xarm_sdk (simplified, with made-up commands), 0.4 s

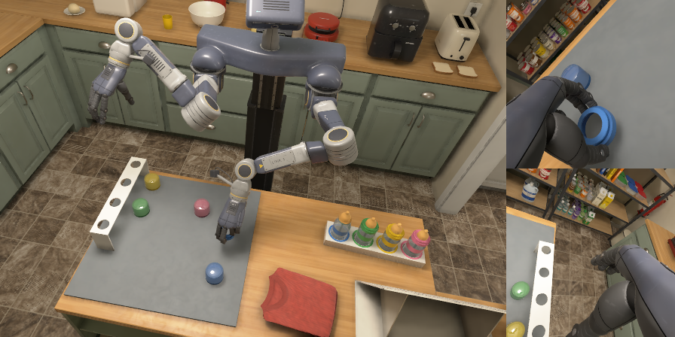R 400 -415 405, 0 1 -100, 91 -42 0, 96, tips 15 -12 123, 21 106 124, 4 106 125, -13 107 122, -28 104 102. L 535 -36 65, 1 0 -100, -98 20 -1, 50, tips 15 -13 125, 24 -78 125, 6 -78 125, -10 -40 61, -21 -39 55. Base. Camera 1198 104 1113, -68 -7 -73, -17 98 7
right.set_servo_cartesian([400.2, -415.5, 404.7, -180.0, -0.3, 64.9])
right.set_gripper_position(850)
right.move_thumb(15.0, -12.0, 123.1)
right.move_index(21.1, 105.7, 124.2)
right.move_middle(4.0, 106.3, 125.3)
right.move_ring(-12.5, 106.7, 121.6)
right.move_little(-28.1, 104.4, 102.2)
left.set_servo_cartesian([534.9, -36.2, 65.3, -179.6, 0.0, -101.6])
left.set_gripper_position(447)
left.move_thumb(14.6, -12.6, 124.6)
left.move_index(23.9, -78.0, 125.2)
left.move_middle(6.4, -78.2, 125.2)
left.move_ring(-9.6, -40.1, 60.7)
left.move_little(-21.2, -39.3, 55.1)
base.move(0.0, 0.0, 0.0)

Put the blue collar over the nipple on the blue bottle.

right.set_servo_cartesian([399.8, -414.6, 404.7, -180.1, -0.3, 64.9])
left.set_servo_cartesian([511.1, 59.9, 112.8, -180.1, -0.2, -77.5])
left.set_gripper_position(318)
left.move_thumb(17.7, -46.1, 116.4)
left.move_index(21.9, -61.0, 122.3)
left.move_middle(6.1, -61.9, 121.1)
left.move_ring(-9.5, -41.1, 57.4)
left.move_little(-21.0, -41.0, 52.0)
base.move(0.0, -0.1, 0.0)
